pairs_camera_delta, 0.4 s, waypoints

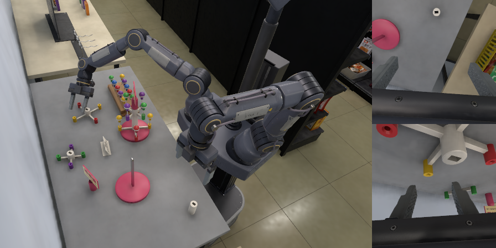R -551 -77 1357, -24 97 2, 97 24 -5, 54. L 20 131 816, -13 68 72, 67 59 -44, 110. Base. Camera 1068, 13 -68 -72

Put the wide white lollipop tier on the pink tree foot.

R: position x=+40 y=-40 z=+52 rotation rx=+0.8 ry=-4.4 rz=-4.7 | L: position x=+1 y=-1 z=+0 rotation rx=+0.0 ry=-0.1 rz=+0.1 | base forward=+0 left=+0 turn_left=+0.0
